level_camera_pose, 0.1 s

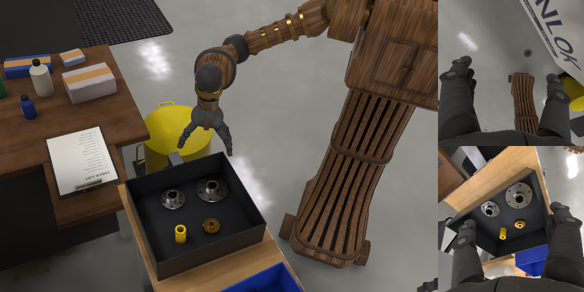R 11 933 871, -1 99 -13, 100 1 -3, 126, tips 0 -75 145, 23 74 147, 0 74 147, -23 74 147. L 635 988 433, 0 100 0, -94 0 35, 126, tips 0 76 145, 23 -74 147, 0 -74 147, -23 -74 147. Camera 1125, 4 73 68, 100 -5 0
R503733468499599487600501497126t500500500i500500500m500500500r500500500 L659747358500600500406500535126t500500500i500500500m500500500r500500500

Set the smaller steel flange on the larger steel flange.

R504734465498599487600501498126
